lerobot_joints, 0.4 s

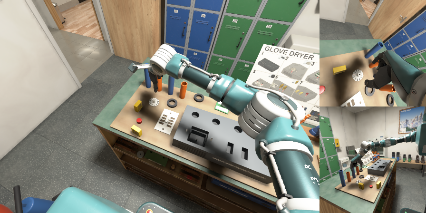R joints 79 -4 -86 71 55 -62 42, 572 256 148, -1 0 -100, 79 62 -1, 40, tips 15 8 124, 16 84 125, 6 44 74, -10 40 66, -21 39 60. Torso joints 765. Base. Camera 124 29 619, 56 25 -79, 40 -92 0
{"j1.pos": 79.1, "j2.pos": -3.8, "j3.pos": -85.8, "j4.pos": 71.1, "j5.pos": 54.7, "j6.pos": -62.0, "j7.pos": 41.9, "grip.pos": 42, "thumb_x.pos": 15.2, "thumb_y.pos": 8.4, "thumb_z.pos": 124.3, "index_x.pos": 15.6, "index_y.pos": 83.6, "index_z.pos": 125.2, "middle_x.pos": 5.9, "middle_y.pos": 43.7, "middle_z.pos": 74.3, "ring_x.pos": -9.9, "ring_y.pos": 40.0, "ring_z.pos": 66.2, "little_x.pos": -21.1, "little_y.pos": 39.0, "little_z.pos": 59.9, "t1.pos": 765.1, "forward.pos": 0.0, "left.pos": 0.0, "turn_left.pos": 0.0}

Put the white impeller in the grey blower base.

{"j1.pos": 73.4, "j2.pos": -4.2, "j3.pos": -90.0, "j4.pos": 67.3, "j5.pos": 51.1, "j6.pos": -54.6, "j7.pos": 41.5, "grip.pos": 18, "thumb_x.pos": 15.2, "thumb_y.pos": 25.8, "thumb_z.pos": 124.4, "index_x.pos": 15.6, "index_y.pos": 71.9, "index_z.pos": 125.2, "middle_x.pos": 5.9, "middle_y.pos": 43.7, "middle_z.pos": 74.2, "ring_x.pos": -9.9, "ring_y.pos": 40.3, "ring_z.pos": 66.2, "little_x.pos": -21.4, "little_y.pos": 39.2, "little_z.pos": 60.1, "t1.pos": 765.6, "forward.pos": -0.1, "left.pos": -0.1, "turn_left.pos": 0.0}
